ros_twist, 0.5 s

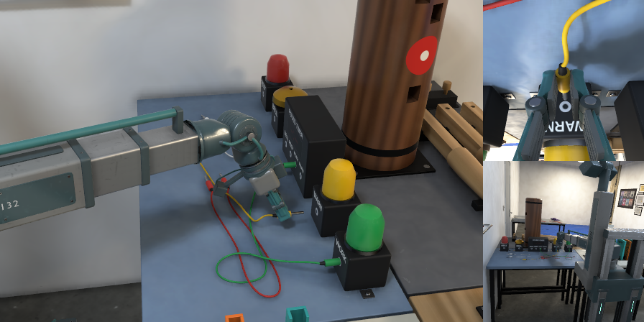R 721 243 54, 42 0 -91, 0 100 0, 13. Base. Camera 470 -678 792, 15 83 -54, 99 -17 1

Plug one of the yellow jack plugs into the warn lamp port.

twist: {linear: {x: 0.058, y: 0.000, z: -0.001}, angular: {x: 0.00, y: 0.00, z: -0.02}}
gripper: {position: 0.000}
cmd_vel: {linear: {x: 0.000, y: 0.000}, angular: {z: 0.000}}
